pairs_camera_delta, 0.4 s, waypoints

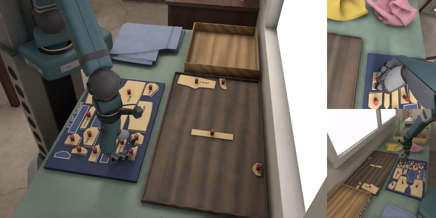R -98 114 912, 48 36 80, -58 82 -2, 16, tips 15 31 125, 24 62 125, 6 62 125. Base. Camera 738, 0 -74 -67

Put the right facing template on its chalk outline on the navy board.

position x=+0 y=-3 z=-3 grip=+4 thumb thumb_x=+0 thumb_y=-2 thumb_z=+0 index index_x=+0 index_y=+2 index_z=+1 middle middle_x=+0 middle_y=+3 middle_z=+1 | base forward=+0 left=+0 turn_left=+0.0
